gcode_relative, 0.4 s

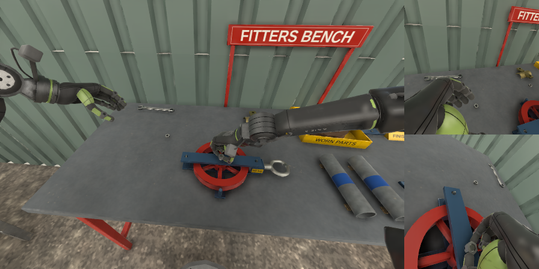R 451 -124 58, -2 0 -100, 80 60 -1, 9, tips 18 28 106, 18 59 109, 6 43 74, -10 41 66, -21 39 60. L 534 210 240, -13 -66 -74, -98 20 -1, 61, tips 15 -9 125, 21 -85 126, 4 -85 125, -12 -85 122, -27 -87 109. Base. Head -7 42. Camera 106 -10 495, 74 -9 -67, -12 -99 0

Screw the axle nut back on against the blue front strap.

T1 G91 G1 X-1.5 Y-2.2 Z-0.1 A-0.6 B-0.4 C-37.7 S0.0
T1 M100 (thumb) 0.7 11.0 -3.9
T1 M100 (index) 2.4 -6.9 -5.5
T1 M100 (middle) 0.0 -0.1 -3.2
T1 M100 (ring) 0.1 0.0 -2.6
T1 M100 (little) -0.4 -0.1 -2.0
T2 G91 G1 X0.3 Y0.1 Z-0.2 A0.0 B0.0 C0.0 S61.2
